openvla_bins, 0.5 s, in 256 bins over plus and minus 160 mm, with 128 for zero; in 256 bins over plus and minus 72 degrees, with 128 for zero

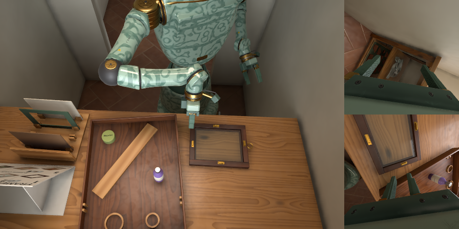R 78 33 1010, -2 81 59, -6 58 -81, 29. L 452 -184 1377, 34 93 10, 23 2 -97, 110. Base. Camera 1800, -1 -51 -86

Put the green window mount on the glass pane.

21 122 102 151 130 128 66 128 128 128 128 128 128 255 128 128 128
